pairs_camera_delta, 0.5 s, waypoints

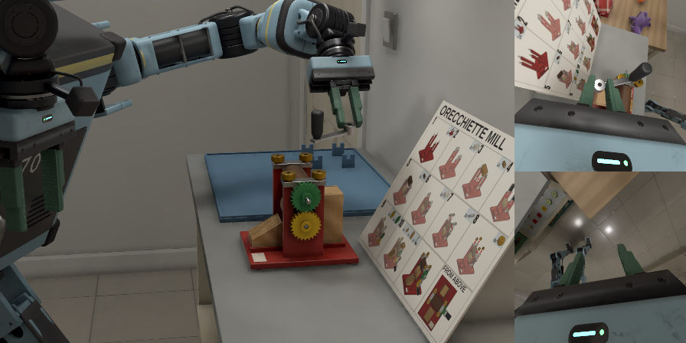R -248 43 879, 0 96 28, -33 26 -91, 61. L 160 -90 1366, 12 88 -47, -99 5 -15, 20. Base. Camera 543, -1 -96 -28

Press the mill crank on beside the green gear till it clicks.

R: position x=+0 y=+0 z=+0 rotation rx=-0.1 ry=+0.1 rz=-0.3 | L: position x=+1 y=+1 z=+1 rotation rx=-0.1 ry=+0.0 rz=+0.0 grip=-20 | base forward=+6 left=-57 turn_left=-4.6
